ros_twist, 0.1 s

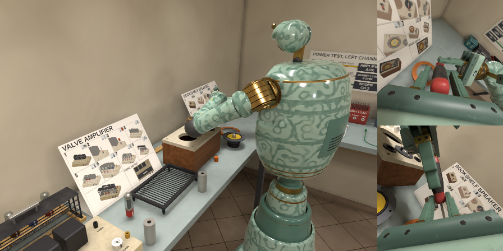R 503 -103 183, 62 77 -16, 53 -26 80, 26. L 489 -70 202, 37 -78 -50, -76 -56 33, 47. Base. Camera -531 1053 735, 71 -58 -40, -63 -78 0

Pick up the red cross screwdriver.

right_twist: {linear: {x: 0.000, y: 0.000, z: 0.000}, angular: {x: 0.00, y: 0.00, z: 0.00}}
right_gripper: {position: 0.000}
left_twist: {linear: {x: 0.000, y: 0.000, z: 0.000}, angular: {x: 0.00, y: 0.00, z: 0.00}}
left_gripper: {position: 0.047}
cmd_vel: {linear: {x: 0.000, y: 0.000}, angular: {z: 0.00}}
